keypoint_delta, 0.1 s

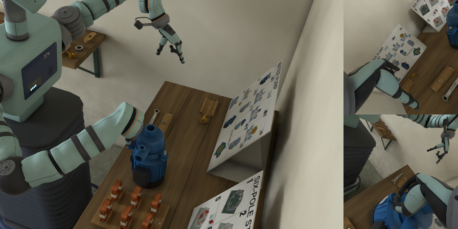R -66 765 729, -1 100 2, 16 -2 99, 4, tips 15 26 90, 15 48 91, 6 37 54. L 47 671 1055, 0 100 1, -89 0 45, 60, tips 13 10 103, 12 -89 104, 5 -37 62. Base. Camera 938, 5 67 74, 100 -8 0

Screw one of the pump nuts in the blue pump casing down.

R500502500501500504500500496t500504499i501496498m500500500 L500500500504500498496500502t500500500i500500500m500500500 B500500500
